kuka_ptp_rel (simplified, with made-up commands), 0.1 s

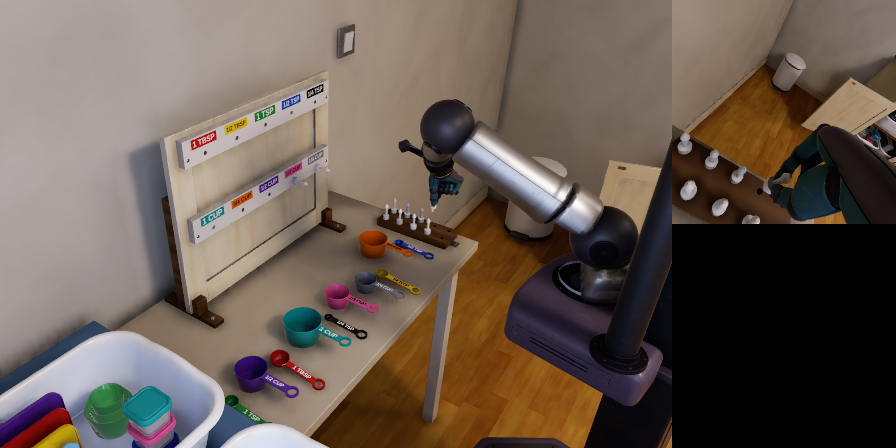R joints -25 61 -58 96 33 25 49, 578 -211 111, 11 2 -99, 18 -98 0, 0, tips 15 38 124, 16 54 125, 6 44 66, -9 40 59, -21 39 53. Torso joints 651. Base. Camera -231 987 904, 60 -60 -52, -70 -71 1

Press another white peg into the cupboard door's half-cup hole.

PTP_REL {A1 -1.60, A2 -2.17, A3 1.00, A4 2.74, A5 1.60, A6 -4.35, A7 0.52}
